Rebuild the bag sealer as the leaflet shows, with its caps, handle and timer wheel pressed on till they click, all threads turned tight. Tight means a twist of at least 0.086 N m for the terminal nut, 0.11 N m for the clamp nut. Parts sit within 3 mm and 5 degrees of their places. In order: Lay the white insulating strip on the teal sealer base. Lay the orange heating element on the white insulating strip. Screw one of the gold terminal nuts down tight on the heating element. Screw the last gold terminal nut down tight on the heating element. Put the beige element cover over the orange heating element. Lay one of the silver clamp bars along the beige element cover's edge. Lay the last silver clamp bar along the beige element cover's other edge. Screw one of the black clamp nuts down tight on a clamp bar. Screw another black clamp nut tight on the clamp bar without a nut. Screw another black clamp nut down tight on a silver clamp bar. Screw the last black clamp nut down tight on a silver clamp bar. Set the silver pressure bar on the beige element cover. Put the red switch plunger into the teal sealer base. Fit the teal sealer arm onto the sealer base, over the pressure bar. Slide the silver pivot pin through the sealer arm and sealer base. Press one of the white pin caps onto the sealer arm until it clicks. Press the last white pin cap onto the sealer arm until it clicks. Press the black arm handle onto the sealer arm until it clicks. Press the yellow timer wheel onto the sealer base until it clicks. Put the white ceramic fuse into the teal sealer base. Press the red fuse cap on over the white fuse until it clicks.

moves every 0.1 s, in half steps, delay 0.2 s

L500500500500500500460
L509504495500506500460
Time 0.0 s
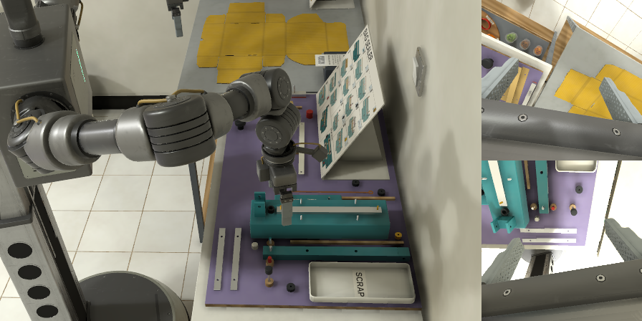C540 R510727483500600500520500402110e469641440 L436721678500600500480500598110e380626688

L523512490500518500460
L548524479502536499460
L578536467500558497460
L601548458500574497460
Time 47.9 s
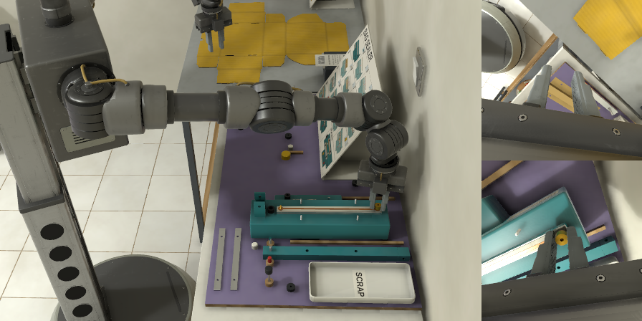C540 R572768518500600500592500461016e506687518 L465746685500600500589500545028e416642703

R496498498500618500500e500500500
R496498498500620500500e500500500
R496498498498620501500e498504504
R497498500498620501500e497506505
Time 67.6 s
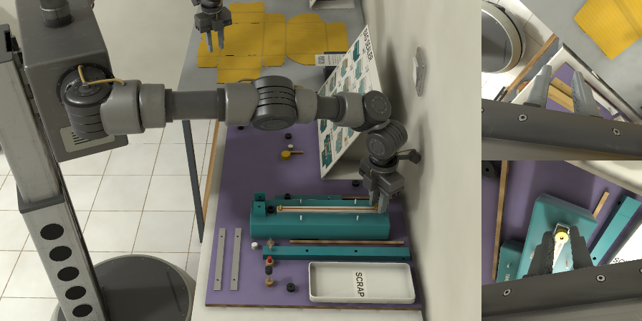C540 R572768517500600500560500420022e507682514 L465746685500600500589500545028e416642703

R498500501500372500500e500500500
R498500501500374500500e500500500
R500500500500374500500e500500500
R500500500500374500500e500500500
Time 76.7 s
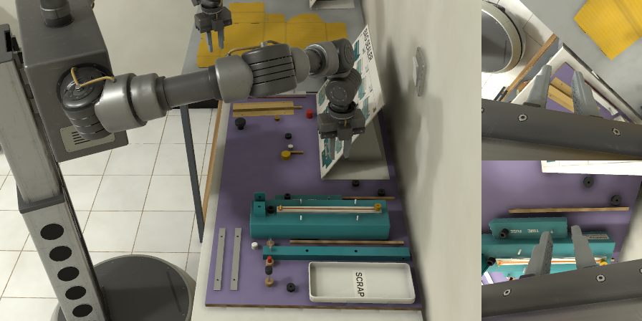C540 R549750548500600500597500525027e506658509 L465746685500600500589500545028e416642703

R467492544500394500500e496486522
R467490544500394500500e495486525
R467492544500396500500e494484526
R467492544500396500500e494486526
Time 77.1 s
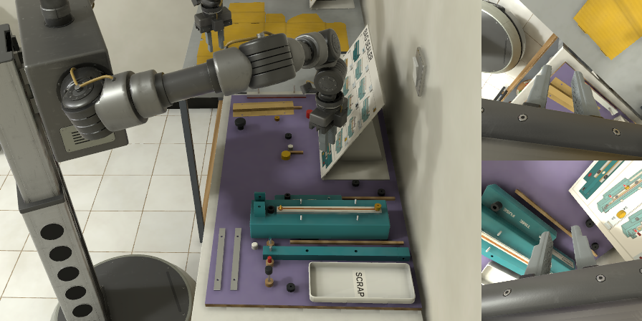C540 R543748557500600500554500584027e505655513 L465746685500600500589500545028e416642703

R467492544501396502500e494488529
R469492543501396502500e494488529
R472492538500410500500e495494525
R478494527500434500500
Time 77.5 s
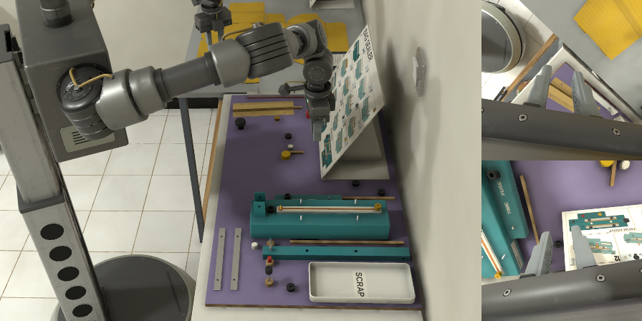C540 R536746567500600500483500599027e504652518 L465746685500600500589500545028e416642703

R486498515500462500500
R497498505500484500500
R500500500
hold
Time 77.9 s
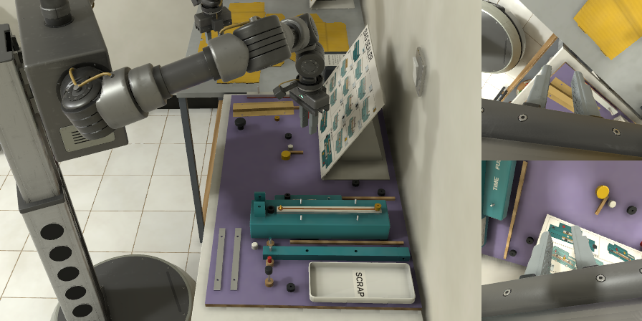C540 R532746572500600500444500583027e503651522 L465746685500600500589500545028e416642703

hold
B500500504
B500500515
B500500531
R498498504 L497500503 B500500547
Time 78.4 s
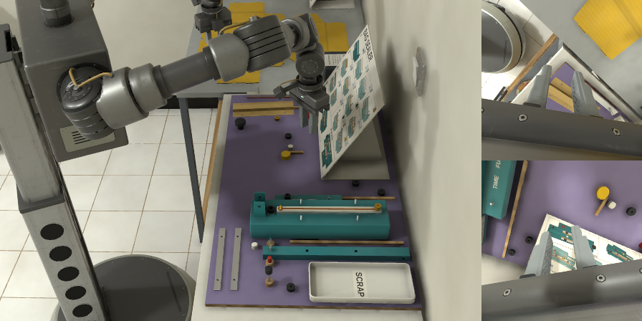C540 R532746572500600500444500583027e503651523 L464746685500600500589500545028e416642703

R497498508 L494502505 B500500559
B500500568
L497500503 B500500572
B500500573
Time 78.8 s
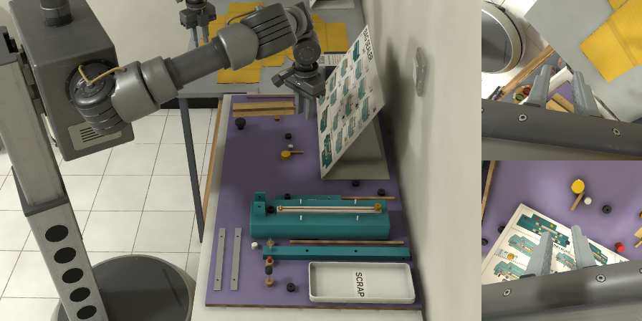C540 R530746592500600500434500575027e507651539 L448746695500600500583500556028e398642707

B500500568
B500500559
B500500548
B500500533
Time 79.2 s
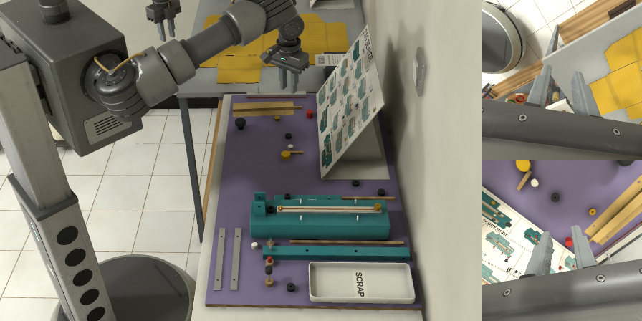C540 R520746623500600500420500560027e508651567 L419746708500600500570500571028e367642709

R502500496 L503498497 B500500516
R505500493 L507498496
hold
hold
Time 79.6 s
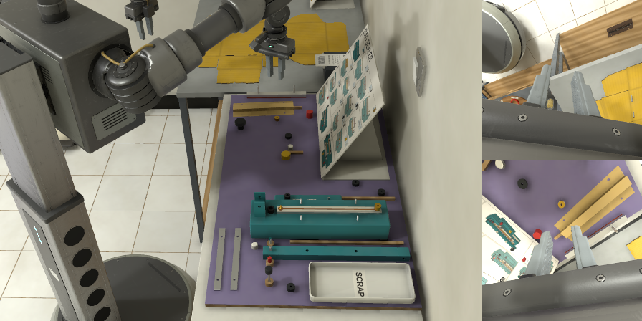C540 R512745638500600499414501551027e507651581 L403747712500600500562500578028e352642707

hold
hold
hold
hold
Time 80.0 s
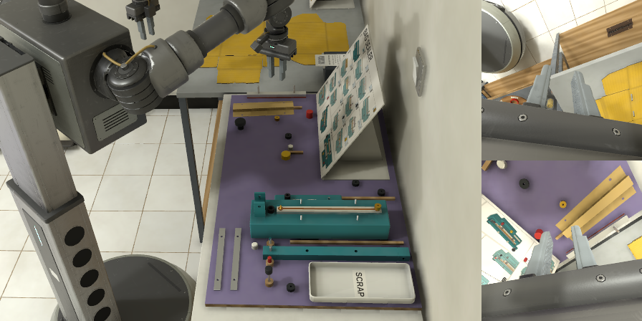C540 R513746637500600500414500551027e507651581 L404746711500600500562500578028e353642707

hold
R500514500
R500532500500502500500
R500564500
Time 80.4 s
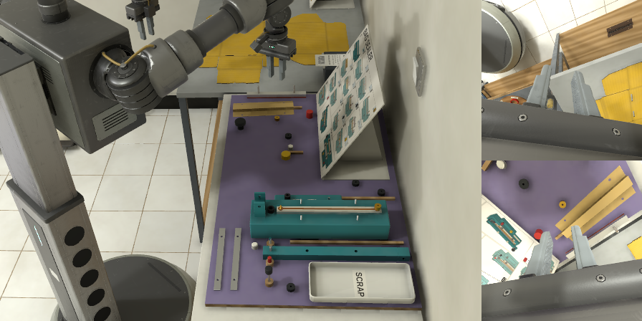C540 R513746637500600500414500552027e507651581 L404746711500600500562500578028e353642707

R501588502500504500500
R500604500500504500500
R502600499502504499500e508584506
R499578498
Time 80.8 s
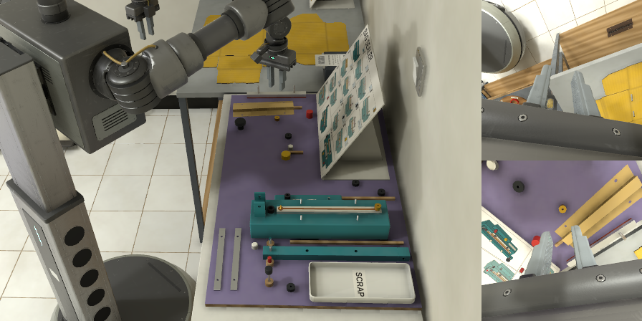C540 R513757637500600499415500553027e508659583 L404746712500600500562500578028e353642707

R500548497
R500520500
R500506500
R500500500501502502500
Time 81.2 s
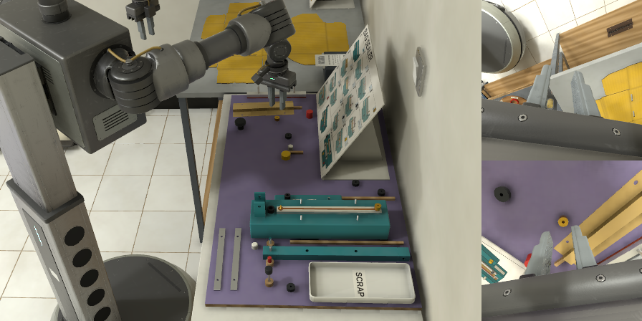C540 R513774637500600500416500554027e509672584 L404746712500600500562500578028e353642707

hold
R500500500500500500500
R498508501500500500503
R498522501
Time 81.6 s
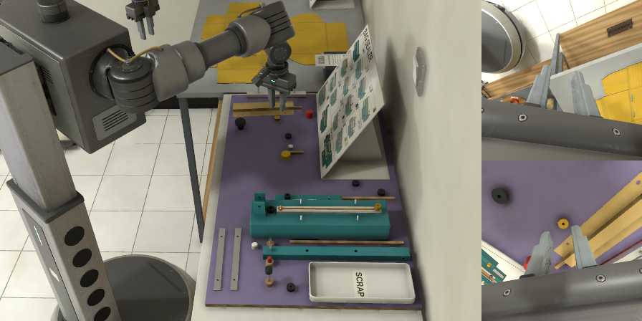C540 R513775637500600500417500555027e509673584 L404746712500600500562500578028e353642707

R497538503
R497546503
R498540501
R499530498
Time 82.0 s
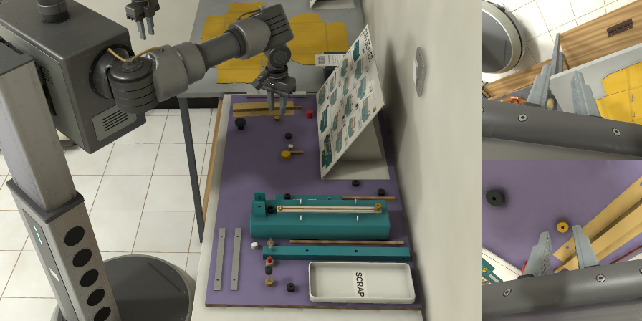C540 R513779638500600500417500555030e508676585 L404746712500600500562500578028e353642707

R500516500
R500508500
hold
hold
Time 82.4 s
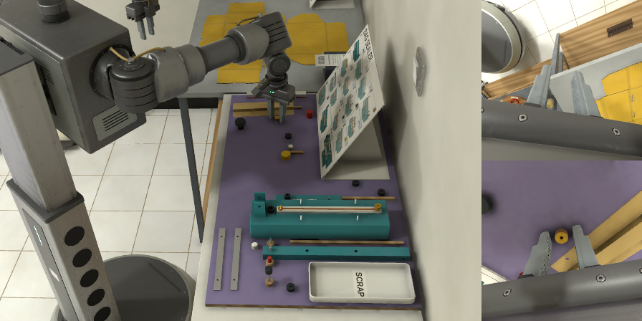C540 R513785638500600500417500555030e507681586 L404746712500600500562500578028e353642707

R500500500500500500470
hold
hold
hold
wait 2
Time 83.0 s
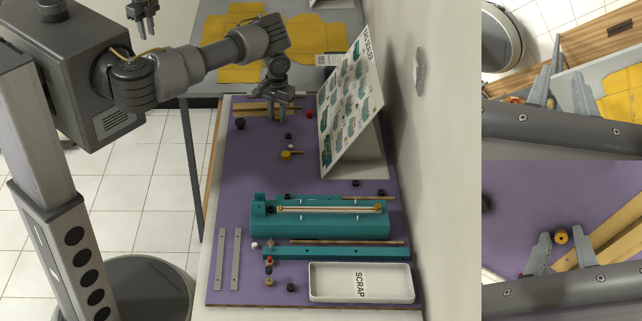C540 R513786638500600500417500555030e507682586 L404746712500600500562500578028e353642707

hold
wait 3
R500482500
R500466494500496500500
R501452465500482500500
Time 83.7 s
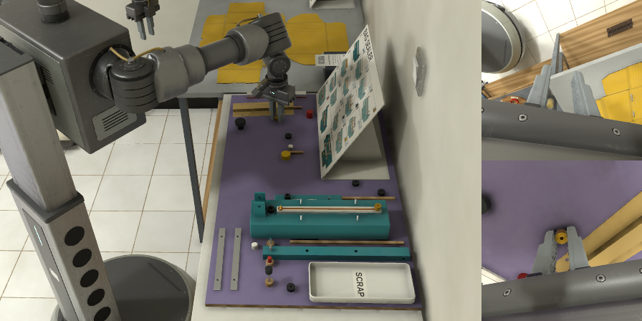C540 R513786638500600500417500555016e507682586 L404746712500600500562500578028e353642707

R501450431500466500500
R503448400500450500500
R504454383498442501500e554448395
R503456375498438501500e551460385
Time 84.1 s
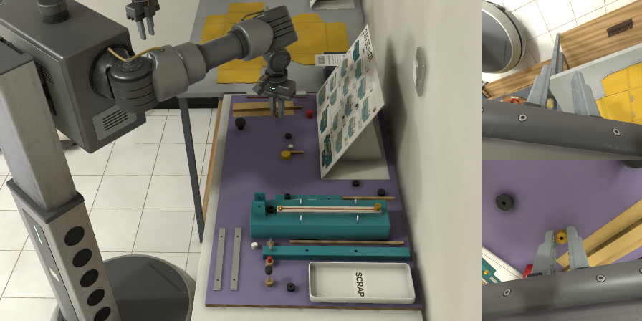C540 R513777631500600500410500545016e512673579 L404747712500600500562500578028e353642707

R502458377498438501500e544474380
R503458375498436501500e534472378
R503458375498436501500e526480374
R503458375498436501500e518486371
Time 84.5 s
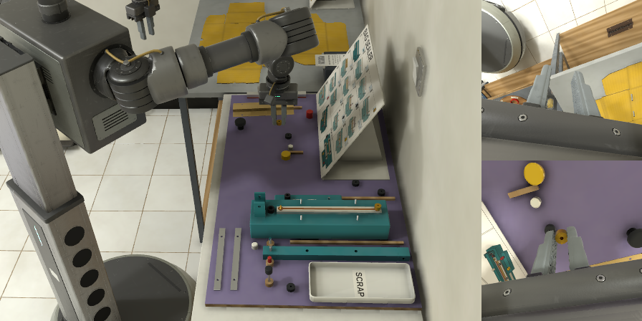C540 R514768607500600501400500504016e522664556 L404746711500600500562500578028e353642707

R503458375498436501500
R505458377498438501500
R502458377498438501500
R502458377497438500500
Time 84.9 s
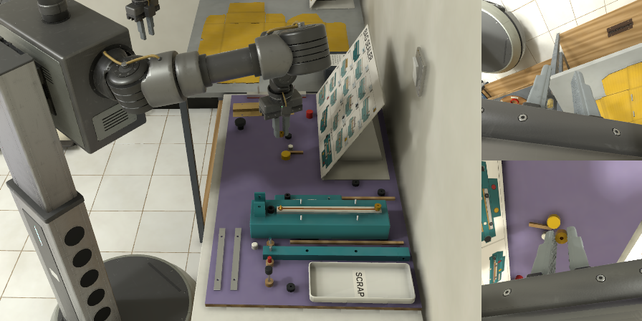C540 R514759582500600501409500460016e526661530 L404746711500600500562500578028e353642707

R503458375499436498500
R503460381498440501500
R502464392498446501500
R502474419497458500500
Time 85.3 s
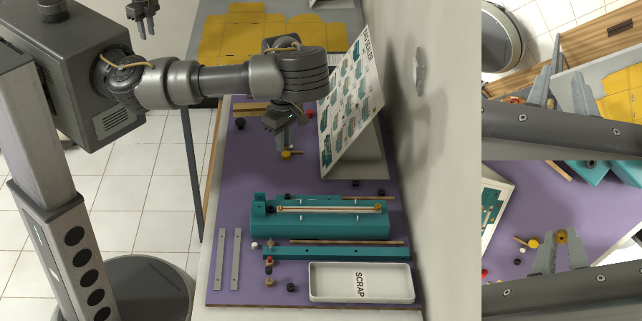C540 R515750557501600501435501424016e522659501 L404746712500600500562500578028e353642707

R501484449497472500500
R500492476
R501496492498496501500
R502500499
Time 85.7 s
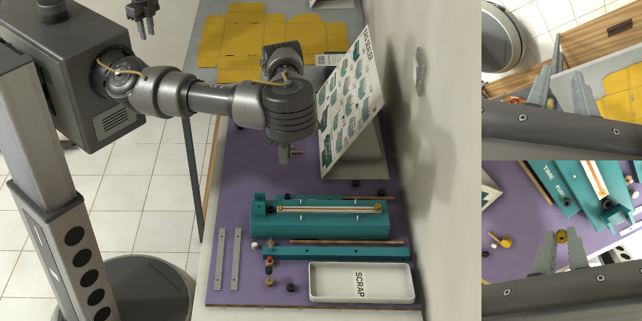C540 R515745540500600501461501408016e515664482 L404746711500600500562500578028e353642707

hold
hold
B500500495
B500500481
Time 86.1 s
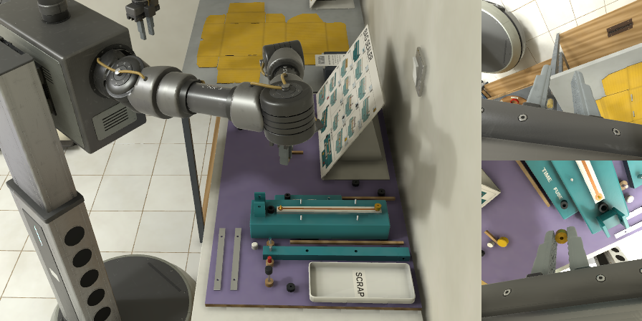C540 R515745539500600500462500407016e514664481 L404746712500600500562500578028e353642707

B500500463
L503498497 B500500452
R500502494 L505498496 B500500454
B500500468
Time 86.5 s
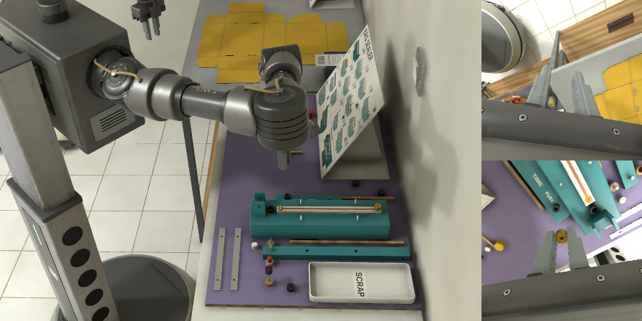C540 R514744532500600500458500409016e510664474 L412747710500600500566500575028e360642708

R498498501
R498496507 L494502505
hold
hold
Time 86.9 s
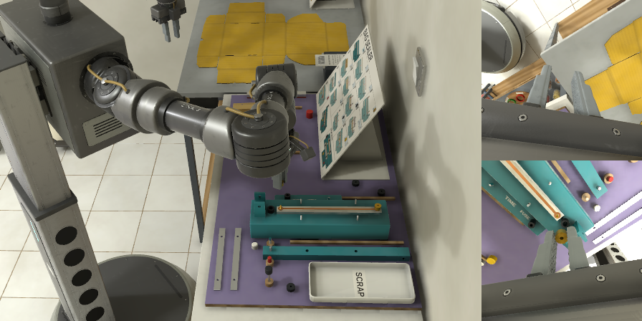C540 R511745518500600500449500414016e501664461 L427746705500600501573500568028e375642709

hold
hold
hold
hold
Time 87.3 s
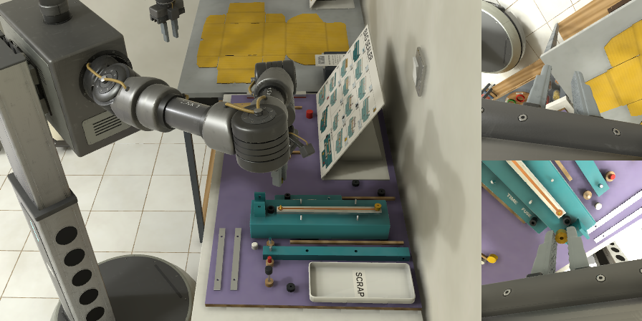C540 R511745519500600500449500414016e501664462 L425746706500600500573500569028e374642709

R498512504500496500500
R500528503500492500500
R501554504500488500500
R502568506502484499500
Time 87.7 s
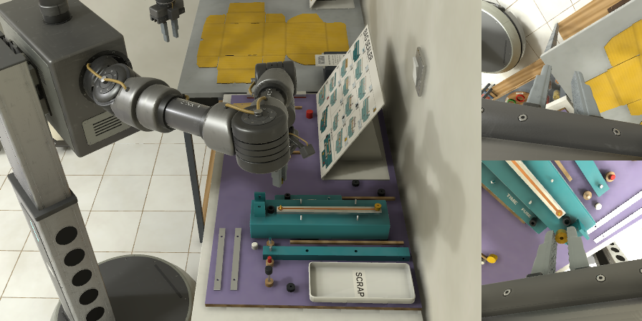C540 R511745519500600500450500413016e501664462 L425746706500600500573500569028e374642709

R501560507502486499500
R500540506502490499500
R498518504
R498506501
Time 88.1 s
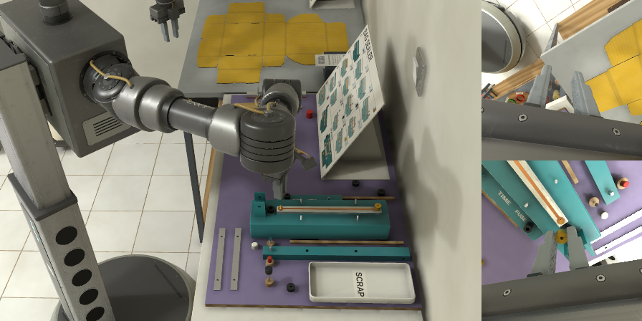C540 R511757520500600500459500409016e504667465 L426746706500600500573500569028e374642709

hold
hold
hold
R502510499497490500500
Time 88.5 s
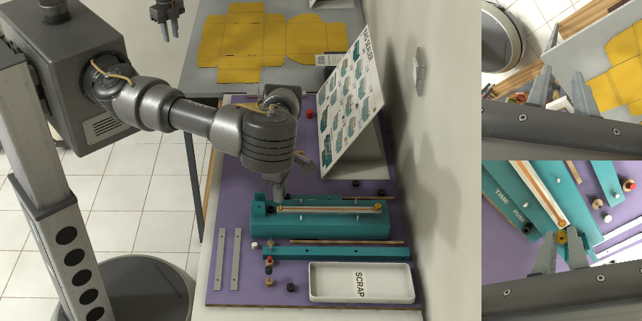C540 R511760521500600500460500408016e504668465 L425746706500600500573500569028e374642709

R500522497497480500500
R500526497500480500500
R502522499500488500500
R500516500
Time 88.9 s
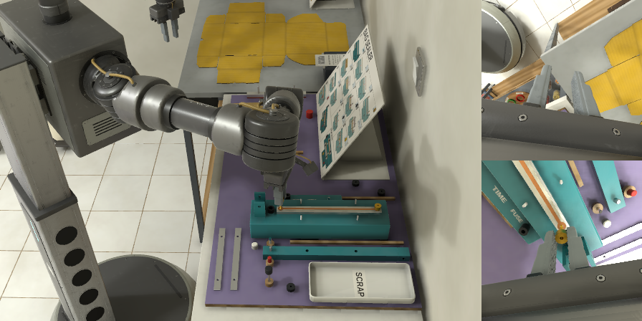C540 R511763520500600499469499405016e505669466 L425746706500600500573500569028e374642709

R500512500500498500500
R500512500
R499514498
R499510498
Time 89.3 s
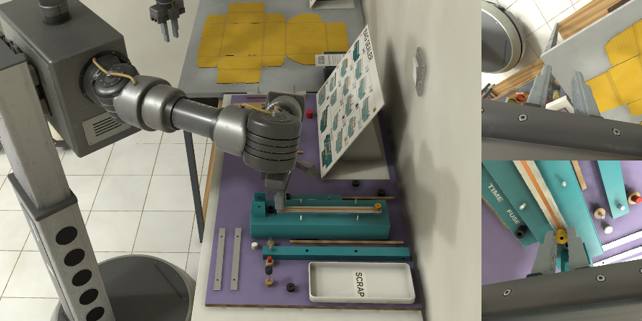C540 R511766521500600499472499404016e506670467 L425746706500600500573500569028e374642709

hold
hold
R500502500500550500500
R500502500500600500500
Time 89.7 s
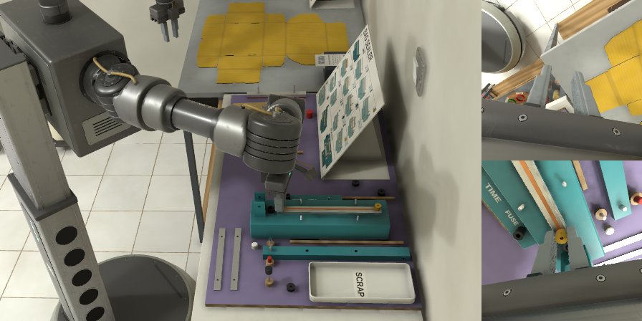C540 R511768521500600500472500404016e506671467 L425746706500600500573500569028e374642709

R500502500500626500500
R502502499500626500500
R502502499500628500500
R502502499499628498500e501498502
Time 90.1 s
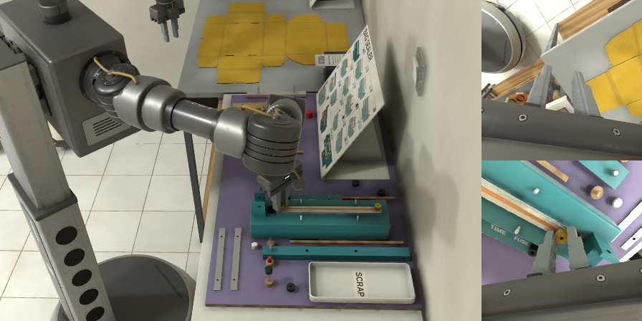C540 R511768521500600500419500441016e506672467 L425746706500600500573500569028e374642709

R502502499499626498500
R502502499499628498500
R502502499499628498500
R502502499499626498500e500498500
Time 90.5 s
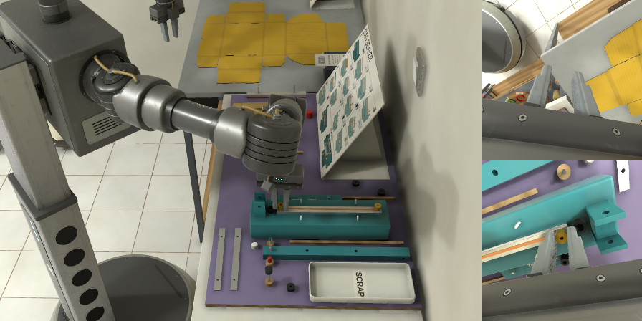C540 R511768521500600500404500527016e506672467 L425746706500600500573500569028e374641709

R500502497499624498500
R500502497499626498500
R500502497499628498500
R500502497499626498500e500500503
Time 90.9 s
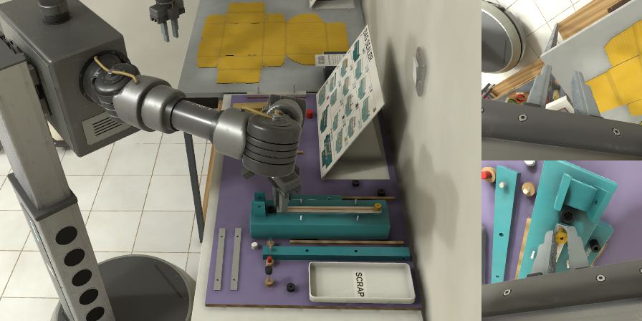C540 R511768521500600500461500592016e506672467 L425746706500600500573500569028e374642709

R500502497499624498500
R500502497499626498500
R499502498499628498500e501498502
R499502498499626498500
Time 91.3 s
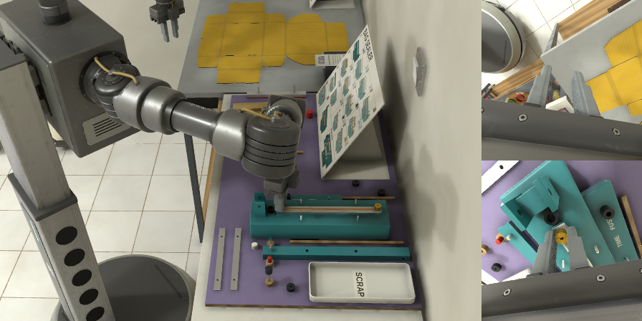C540 R511768520500600500548500588016e505673466 L425746706500600500573500569028e374642709

R499502498500626500500
R499502498500624500500
R499502498500624500500e498500501
R499502498500626500500
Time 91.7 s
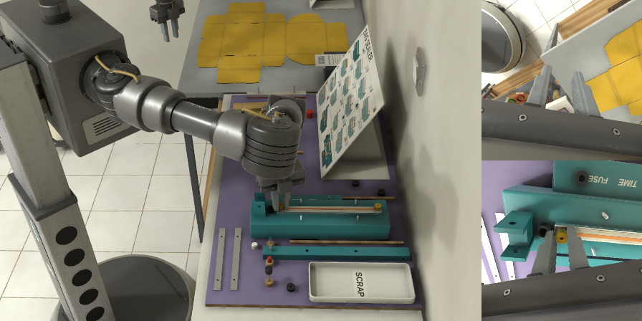C540 R511768520500600500599500517016e506673466 L425746706500600500573500569028e374642709

R500502500499626498500
R500502500499626498500
R500502500500624500500e500496503
R500502500500618500500
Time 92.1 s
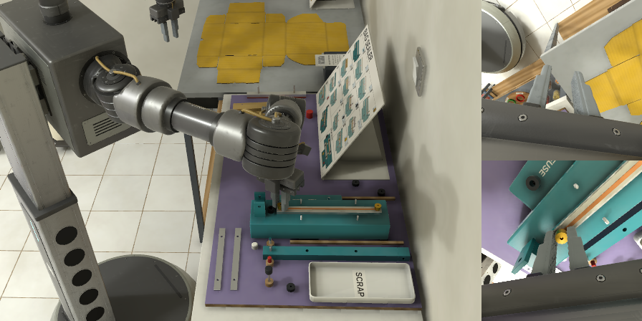C540 R511768520500600499575499434016e506673466 L425746706500600500573500569028e374642709

R500502500500576500500
hold
hold
hold
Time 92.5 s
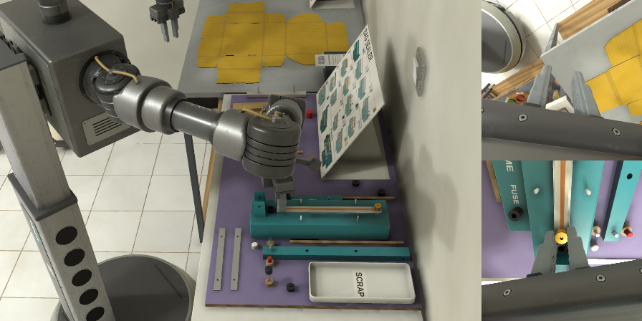C540 R511768520500600499517499402016e506673467 L425746706500600500573500569028e374642709

R500502500500500500510
R500502500500500500506
hold
R502500499
R500498500500472500500
